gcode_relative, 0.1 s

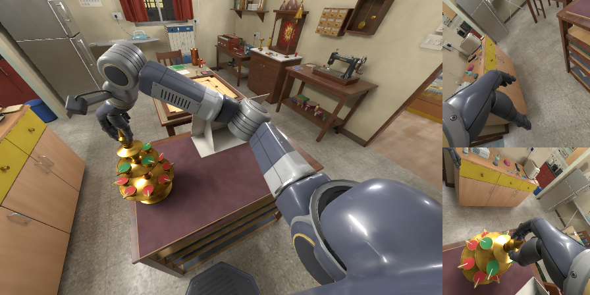R 546 94 1144, 0 0 -100, 72 69 0, 24, tips 14 27 124, 24 66 125, 6 66 125, -10 40 61, -21 39 54. L 430 557 983, 0 0 -100, -100 -9 0, 96, tips 15 12 123, 21 -106 124, 4 -106 125, -13 -107 122, -28 -104 102. Base. Head -25 45. Camera 107 -32 1443, 64 -30 -71, -42 -91 0

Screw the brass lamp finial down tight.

T1 G91 G1 X0.0 Y0.0 Z0.0 A-0.1 B-0.2 C-11.3 S9.3
T1 M100 (thumb) 0.5 1.2 -0.4
T1 M100 (ring) 0.1 0.8 -1.4
T1 M100 (little) 0.1 0.9 -1.3
